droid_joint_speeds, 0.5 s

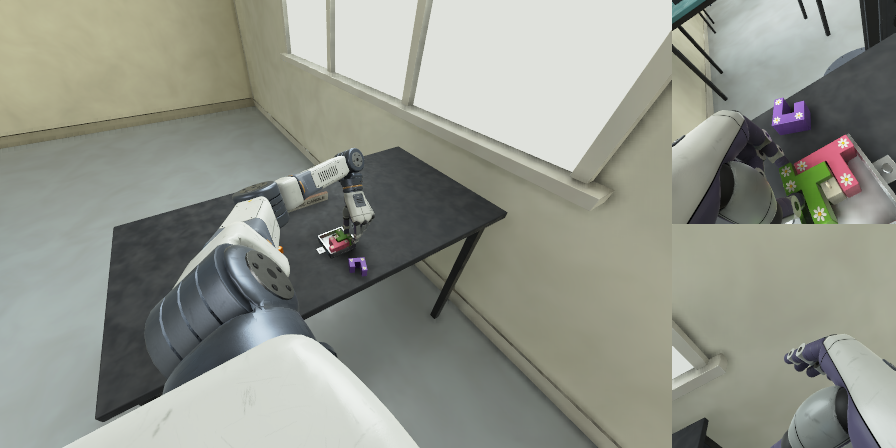R joints 42 21 -31 130 14 -86 104, 562 -51 338, 50 74 -44, 84 -54 4, 96, tips 15 -12 123, 21 106 124, 4 106 125, -13 107 122, -28 104 102. L joints 33 63 -26 56 98 -107 -104, 415 542 40, -17 0 -98, 4 100 -1, 14, tips 15 -28 124, 15 -68 126, 6 -44 63, -10 -43 55, -22 -42 50. Torso joints 668. Camera 92 72 606, 37 64 -67, 86 -50 0

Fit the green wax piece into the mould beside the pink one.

[0.00, 0.00, 0.00, 0.00, 0.00, 0.00, 0.00, 0.00, 0.000, 0.000, 0.000, 0.000, 0.000, 0.000, 0.000, 0.000, 0.000, 0.000, 0.000, 0.000, 0.000, 0.000, 0.000, -0.01, 0.00, 0.00, 0.00, 0.00, 0.01, -0.01, 0.84, -0.001, 0.040, 0.010, -0.006, -0.042, 0.011, 0.000, 0.000, 0.000, 0.000, 0.000, 0.000, 0.000, 0.000, 0.000, 0.000]
